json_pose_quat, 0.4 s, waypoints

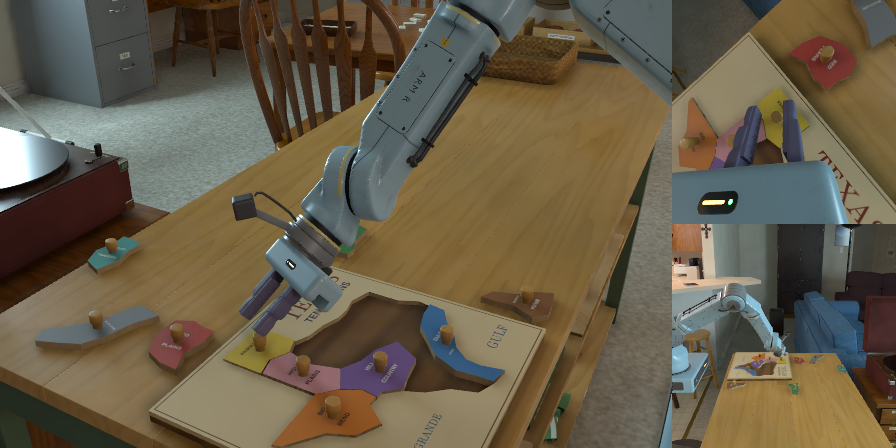R 621 165 64, 38 66 -65, 87 -50 0, 27. Base. Camera 205 698 530, 44 -77 -47, -87 -49 0
{"arm": {"position": [0.621, 0.165, 0.064], "rotation": [0.211, -0.786, -0.456, -0.362], "gripper": 0.027}, "base": [0.000, 0.000, 0.000]}

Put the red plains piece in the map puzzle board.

{"arm": {"position": [0.684, 0.184, 0.068], "rotation": [0.133, -0.787, -0.574, -0.184]}}
